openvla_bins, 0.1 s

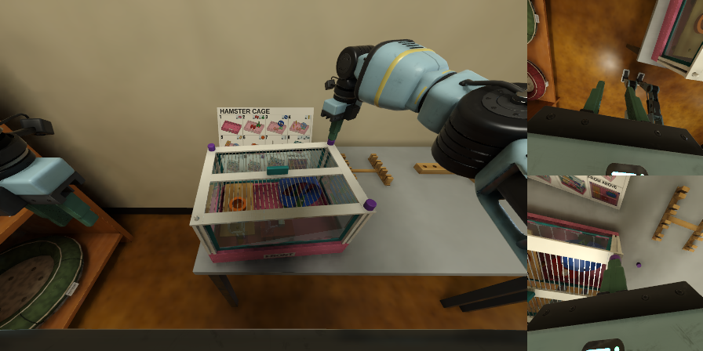R 228 -131 580, 0 71 71, 87 -35 35, 0. L -332 75 310, 0 71 71, 100 0 0, 38. Base. Head 0 45. Camera 1356, 0 -71 -71

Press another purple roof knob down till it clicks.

128 129 129 128 128 128 0 128 128 128 128 128 128 87 128 128 128 128 128
